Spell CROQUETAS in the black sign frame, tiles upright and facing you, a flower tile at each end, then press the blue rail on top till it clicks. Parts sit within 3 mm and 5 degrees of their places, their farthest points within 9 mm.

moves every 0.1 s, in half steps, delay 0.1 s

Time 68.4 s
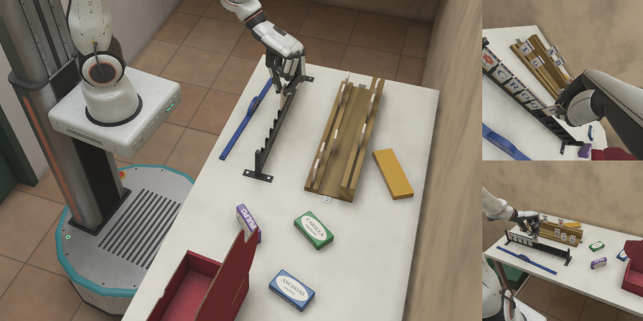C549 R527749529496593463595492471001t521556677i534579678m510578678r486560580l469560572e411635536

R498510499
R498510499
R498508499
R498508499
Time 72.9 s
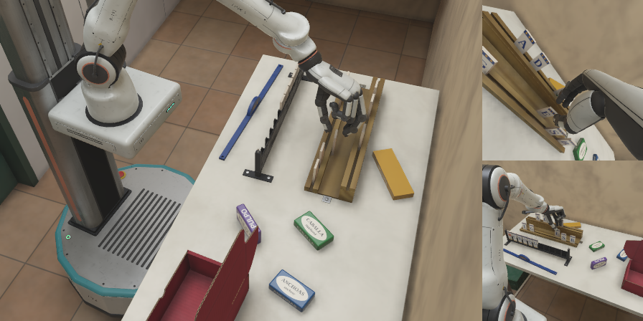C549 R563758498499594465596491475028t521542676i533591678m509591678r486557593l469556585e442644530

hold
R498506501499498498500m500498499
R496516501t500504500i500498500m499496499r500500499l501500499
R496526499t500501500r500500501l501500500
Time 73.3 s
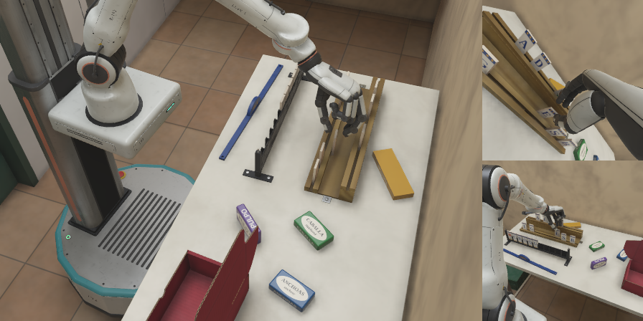C549 R563759498500594465597491476026t521543676i533590678m509590678r486557593l470556585e442644530

R498530499t500502500i500499500m500499500r499500500
R498524501t501507498i500496499m500497499r500500498l500500498
R498516501t500501500i500499500m501500500r499500500l500499500
Rt500505499i500497499m500497499r500500498l500500498
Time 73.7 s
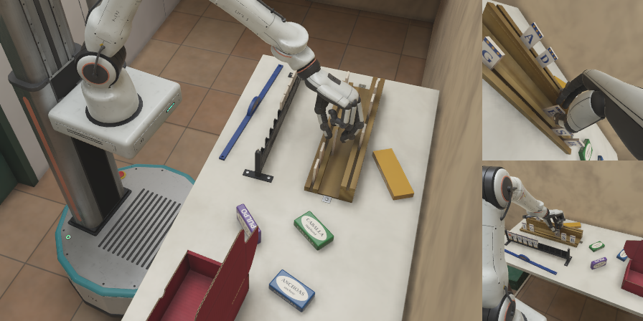C549 R563765498500594465597491476017t522548675i533587677m509586677r486557592l470556583e445646530

Rt500508498i499496499m500496499r500500496l501500496
Rt500499500i500501500m500500501r500500501l500500501
Rt500495501i500502501m500503501
Rr500500503l500500503
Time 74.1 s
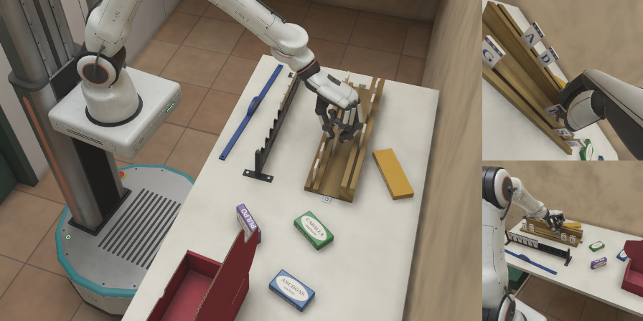C549 R563765498500594465597491476013t522551675i533586677m509585677r486557591l470555583e445646530

Rr500500501
Rt500500501m500499500
Rt500504500i500496500m500495500
Rt500504500
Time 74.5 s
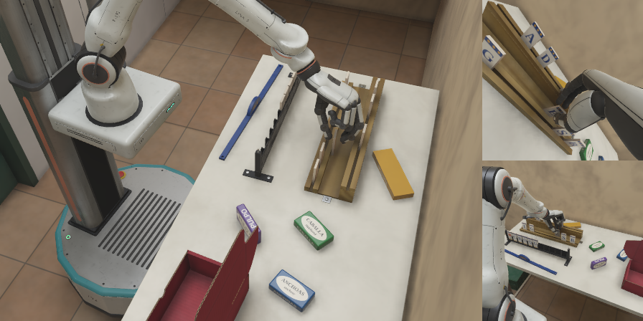C549 R563765498500594465597491476021t521545676i533588678m509587678r486557593l470555584e445646530

Rt500505500i500495500m500495500
Ri500495500m500495500
Rt500503500i500495500m500495500
Rt500504500i500495500m500495500
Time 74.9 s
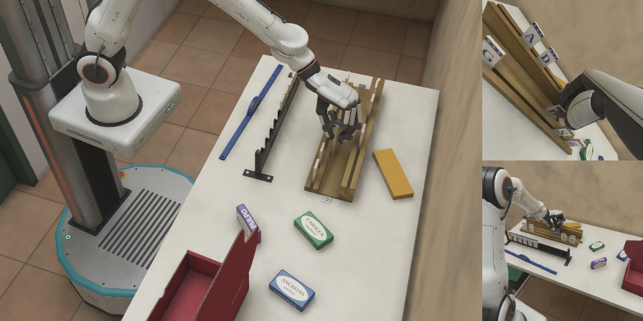C549 R563765498500594465597491476009t522551677i533582678m509580678r486557593l470555584e445646530

Rt500504500i500495500m500495500
Rt500504500i500495500m500495500
Rt500502499i500499499m500499499
Rt500508497i499497498m499498498r500501498l501500498
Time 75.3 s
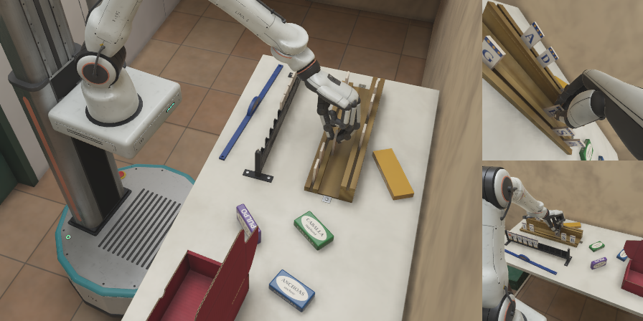C549 R563765498500594465597491476003t522552677i534577679m509576679r486557593l470555584e445646530

Rt501514495i499496498m499496497r500500496l501501496
Rt501515495i499494498m499494497r500500496
R498494499m500493497r500500496l501501496
R498488499i498493498r500500496l501501497
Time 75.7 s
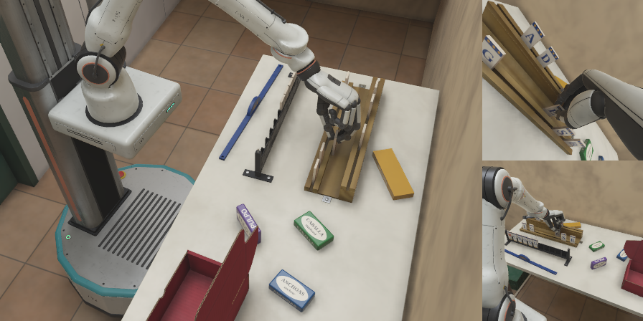C549 R563765498500594465597491476002t522554676i534577678m509577678r486557589l470556580e445646530

R496478499r500501496l501501497
R496472499r500501496l500501497
R490474503
R483480507r500501496l500501497
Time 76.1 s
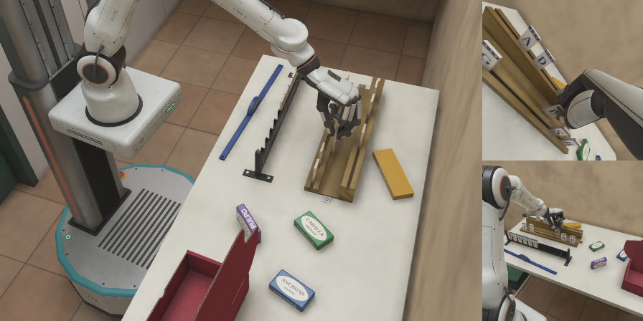C549 R562761498500594465597491476002t521554676i533577678m509576678r486558584l470558576e442644530

R461476517
R435472529500502500500r499501497l500501497
R420460541500504500500
R416454547499506502500r499502498
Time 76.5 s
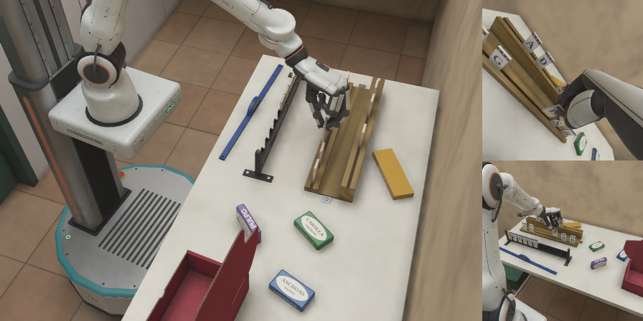C549 R553756503501594465596490475002t521554676i533577678m509576678r486558581l469559574e435641532

R414452549501508502500
R415456551501508504500
R416468547501506504500
R418484542501504504500
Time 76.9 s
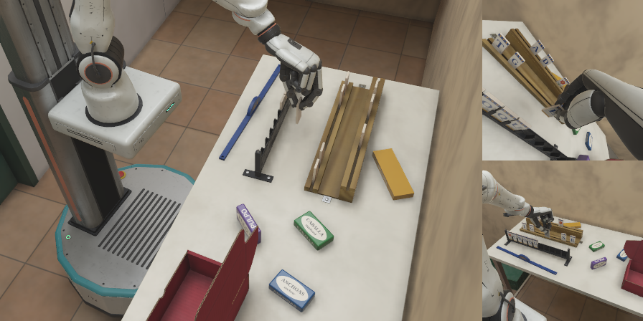C549 R535746514500593464595489471002t521554676i533577678m509576678r486560580l469559573e415635534

R437498528501504504500
R463504515
R483506505
R494504502
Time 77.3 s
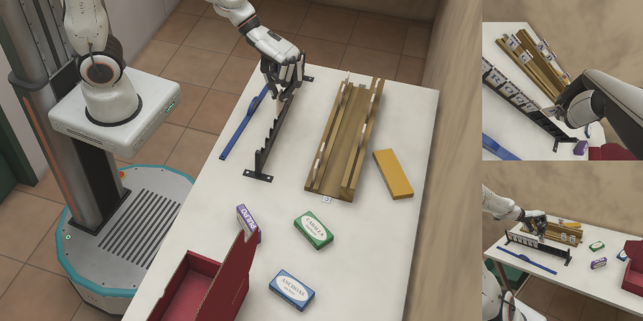C549 R524745519498593464595490469002t521554676i533577678m509576678r486560580l469559573e403634534

hold
hold
hold
hold
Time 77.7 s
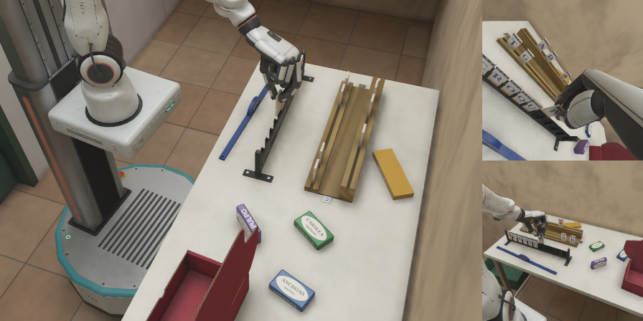C549 R524745519497593464595491469002t521554676i533577678m509576678r486560580l469559573e404634534

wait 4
R498502501
R498504501502498499500
R499506502504496501500
R499506502504496501500
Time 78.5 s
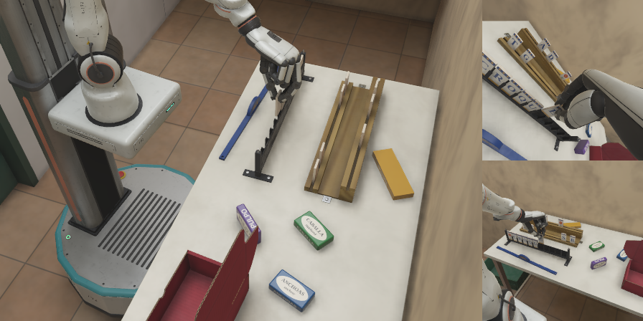C549 R524746520498594465595491470002t521554676i533577678m509576678r486560580l469559573e404634534

R498508501
R498508499
R499508498
R501508498
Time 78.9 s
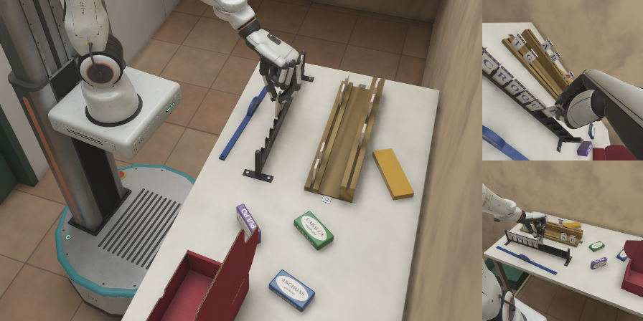C549 R524748520498594467595492471002t521554676i533577678m509576678r486560580l469559573e405634534

R501508498
R499508498
R498508499
R498510501
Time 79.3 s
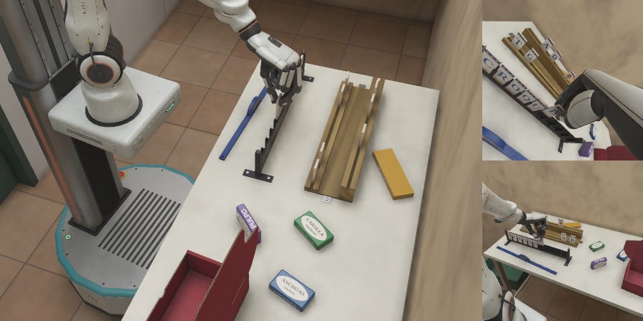C549 R524750520497594467595492471002t521554676i533577678m509576678r486560580l469559573e406634534

R498510501
R498510499500498500500
R498508499
R498508499
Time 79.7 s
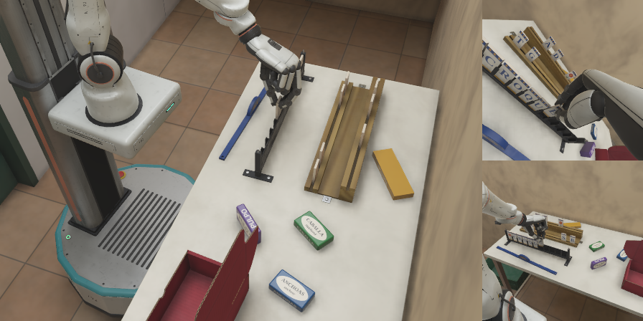C549 R524752520498594467595492471002t521554676i533577678m509576678r486560580l469559573e407634534

R498508499
R499508498
R500508500
R498508501
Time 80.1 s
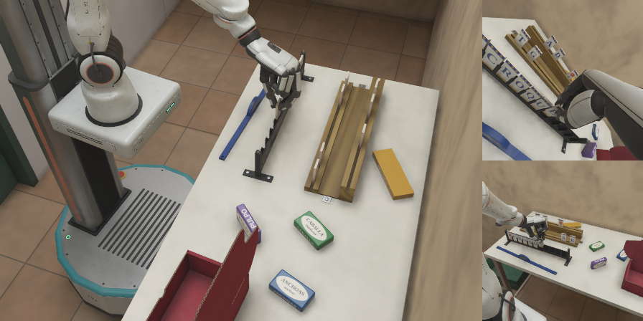C549 R524755520498594467596492472002t521554676i533577678m509576678r486560580l469559573e409634534

R498510499
R498510499
R498510499
R500508500
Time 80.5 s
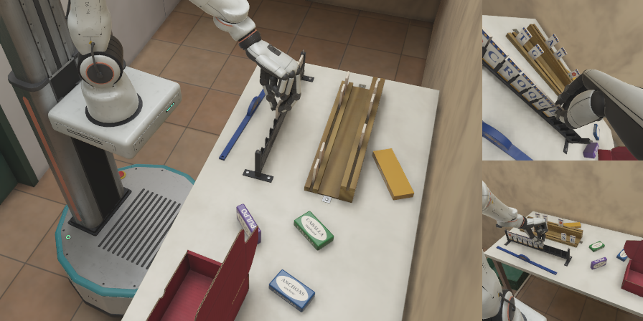C549 R524757520498594467596492472002t521554676i533577678m509576678r486560580l469559573e411635534

R499508498
R498508499
R498506499
hold
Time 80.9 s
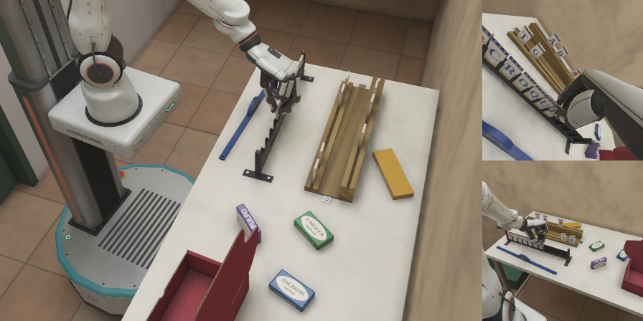C549 R524759520498594467596492472002t521554676i533577678m509576678r486560580l469559573e412635535

hold
R498500499t501510497i499495498m499495498r500501499
R498502499t500503499i500498499m500498499
Rt500499500i500501500m500501500r500499500
R498500499t500499500i500502500r500499500
R498486499t500498500i500502500m500502500
